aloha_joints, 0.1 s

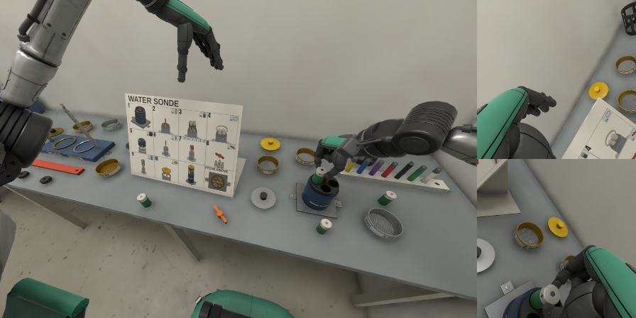R joints 77 61 -70 123 65 -66 33, 475 -132 148, -3 1 -100, 87 49 -2, 10, tips 15 29 124, 15 63 125, 6 45 63, -10 43 56, -22 42 51. L joints 92 49 -47 94 80 -93 10, 549 209 362, 0 0 -100, -87 50 0, 96, tips 15 12 123, 21 -106 124, 4 -106 125, -13 -107 122, -28 -104 102. Torso joints 237. Base. Head 13 38. Camera 142 19 490, 68 18 -71, 22 -97 -3
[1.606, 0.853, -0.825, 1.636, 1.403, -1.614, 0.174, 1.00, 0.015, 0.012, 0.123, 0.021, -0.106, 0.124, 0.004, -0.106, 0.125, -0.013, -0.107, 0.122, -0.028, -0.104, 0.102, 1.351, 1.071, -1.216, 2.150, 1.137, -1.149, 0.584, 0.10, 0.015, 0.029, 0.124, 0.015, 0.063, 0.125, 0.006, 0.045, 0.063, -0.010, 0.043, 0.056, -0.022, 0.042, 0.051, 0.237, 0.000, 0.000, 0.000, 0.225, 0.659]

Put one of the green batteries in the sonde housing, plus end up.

[1.606, 0.853, -0.825, 1.636, 1.403, -1.614, 0.174, 1.00, 0.015, 0.012, 0.123, 0.021, -0.106, 0.124, 0.004, -0.106, 0.125, -0.013, -0.107, 0.122, -0.028, -0.104, 0.102, 1.339, 1.071, -1.222, 2.148, 1.123, -1.138, 0.585, 0.00, 0.016, 0.045, 0.119, 0.018, 0.047, 0.120, 0.006, 0.045, 0.063, -0.010, 0.043, 0.056, -0.022, 0.042, 0.051, 0.237, 0.000, 0.000, 0.000, 0.225, 0.659]
